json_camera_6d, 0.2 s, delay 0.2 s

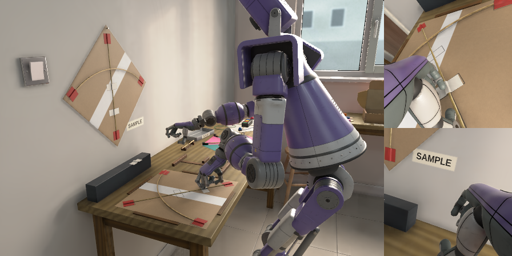R -98 69 1483, -49 87 -3, -85 -47 24, 29, tips 16 16 107, 16 78 107, 6 44 74, -10 40 66. L 77 243 1196, 12 95 30, 94 -20 27, 24, tips 16 -20 107, 16 -75 110, 6 -44 74, -10 -40 66. Base. Camera 561, -2 -96 -27
{"right": {"position": [-0.098, 0.069, 1.483], "rotation": [-0.196, -0.141, -0.970, -0.852, -0.466, 0.240], "gripper": 0.029, "thumb": [0.016, 0.016, 0.107], "index": [0.016, 0.078, 0.107], "middle": [0.006, 0.044, 0.074], "ring": [-0.010, 0.040, 0.066]}, "left": {"position": [0.077, 0.243, 1.196], "rotation": [-0.312, -0.247, 0.917, 0.942, -0.203, 0.266], "gripper": 0.024, "thumb": [0.016, -0.020, 0.107], "index": [0.016, -0.075, 0.110], "middle": [0.006, -0.044, 0.074], "ring": [-0.010, -0.040, 0.066]}, "base": [0.000, 0.000, 0.000]}

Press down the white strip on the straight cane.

{"right": {"position": [-0.098, 0.069, 1.483], "rotation": [-0.196, -0.141, -0.970, -0.852, -0.466, 0.240], "gripper": 0.029, "thumb": [0.015, 0.016, 0.107], "index": [0.016, 0.078, 0.107], "middle": [0.006, 0.044, 0.075], "ring": [-0.009, 0.040, 0.066]}, "left": {"position": [0.082, 0.256, 1.185], "rotation": [-0.313, -0.246, 0.917, 0.942, -0.206, 0.266], "gripper": 0.024, "thumb": [0.016, -0.020, 0.106], "index": [0.016, -0.074, 0.109], "middle": [0.006, -0.044, 0.074], "ring": [-0.010, -0.040, 0.066]}, "base": [0.000, 0.000, 0.000]}
